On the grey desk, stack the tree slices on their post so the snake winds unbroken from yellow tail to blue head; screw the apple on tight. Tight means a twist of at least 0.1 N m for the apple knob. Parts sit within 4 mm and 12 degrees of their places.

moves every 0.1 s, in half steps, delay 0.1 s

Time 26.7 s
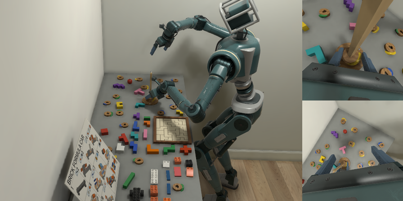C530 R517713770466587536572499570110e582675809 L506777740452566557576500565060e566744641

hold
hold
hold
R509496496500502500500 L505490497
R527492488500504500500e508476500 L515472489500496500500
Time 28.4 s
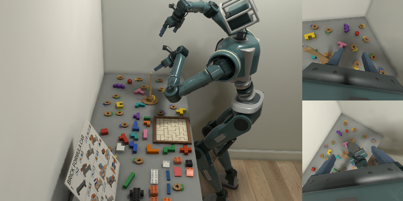C530 R529678758466587536572499570110e595649793 L516737768433567534545500589059e538739682

L451528589502486500500e474444568
L450540585502488500500e481448563
L449548580502488499500e489454565
L446552576500488498500e495454567
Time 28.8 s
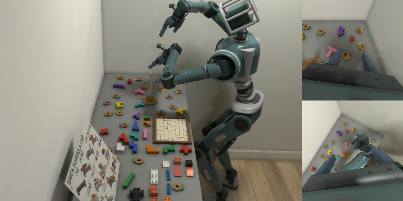C530 R529678758466586537572499570110e595649793 L505744787430566525534500594059e532726699

L446560572500488498500e502458570
L447566570502488500500e511466576
L448570566502488500500e522480581
L451574561502488499500e533492588
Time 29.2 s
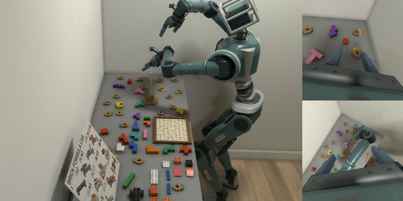C530 R529678758466586537572499570110e595649793 L494757803427566518524501597059e532717715

L460572550500488498500e543506582
L472562534500490498500e540508565
L488544518502494499500e527510543
L494522507
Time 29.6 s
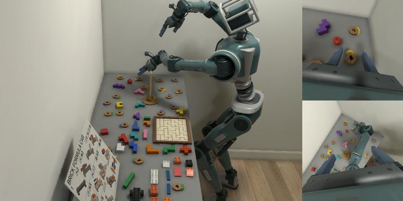C530 R529678758466586537572499570110e595649793 L486770813426566511516501599059e541717733

L500508500500500498500
hold
hold
L502524500500502500500
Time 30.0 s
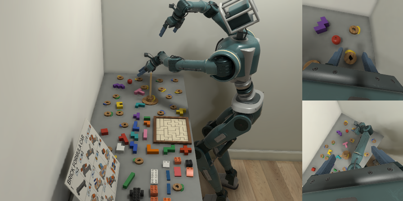C530 R529678758466586537572499570110e595648794 L486771813426566511515500599059e542717735

L502546500500504498500
L502550500
L500538498500502500500
L500524498
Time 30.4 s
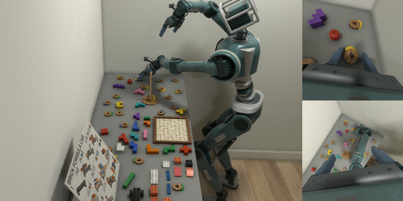C530 R529678758466586537572499570110e595648794 L486779813427567513517500599059e544721736

L500510500
hold
L502502500500500500479
hold
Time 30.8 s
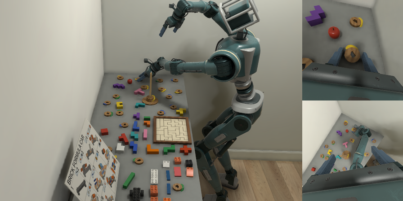C530 R529678758466586537572499570110e595648794 L486781813427567513517500599059e545723736

hold
hold
hold
hold
L497480497500504500490
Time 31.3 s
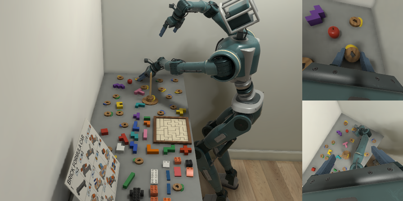C530 R529678758466586537572499570110e595648794 L486781813427567513517500598046e545723736

L495454497500510500500
L488422491500518500500
L487404487500524500500
L484394480500528500500
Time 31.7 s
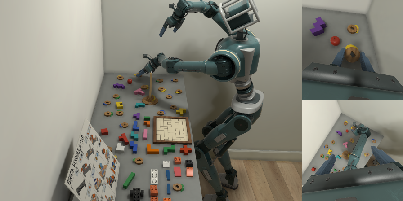C530 R529678758466586536572499570110e595649794 L485770811428567520527500596045e539718730

L485396474498532500500
L489398469500534500500
L496406466500536498500
L498416463500538498500e479450413
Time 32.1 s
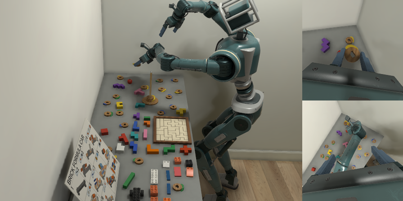C530 R529678758466586536572499570110e595648794 L482747805435567537550500587045e530706713

L501426459500538500500
L504436458500538500500
L508442457500538500500
L508450455500538500500
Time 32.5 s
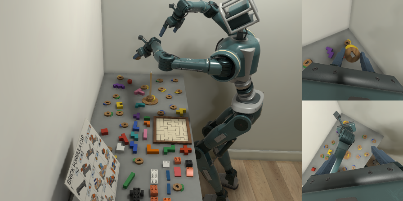C530 R529678758466586536572499570110e595649794 L483732796449567554572500569045e527697695

L511456451500538500500
L512464449500538500500
L514470448500540500500
L514476448500540500500
